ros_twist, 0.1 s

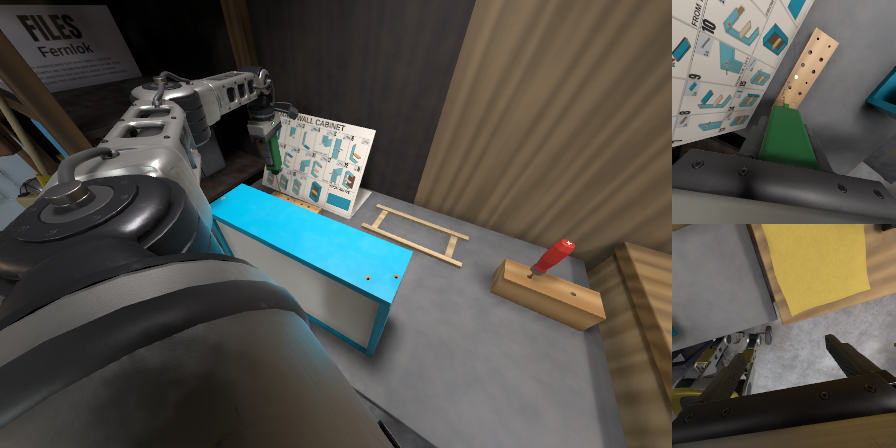R 359 -329 338, 0 -1 -100, 26 -97 1, 110. L 365 699 200, 3 3 -100, -80 -60 -4, 42. Base. Head 50 44. Camera 93 63 543, 46 55 -70, 77 -64 0

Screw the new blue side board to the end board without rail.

right_twist: {linear: {x: 0.000, y: 0.000, z: 0.000}, angular: {x: 0.00, y: 0.00, z: 0.00}}
right_gripper: {position: 0.110}
left_twist: {linear: {x: 0.001, y: 0.001, z: 0.017}, angular: {x: 0.00, y: 0.00, z: 0.00}}
left_gripper: {position: 0.031}
cmd_vel: {linear: {x: 0.000, y: 0.000}, angular: {z: 0.00}}
head: {pan: 0.00, tilt: 0.00}
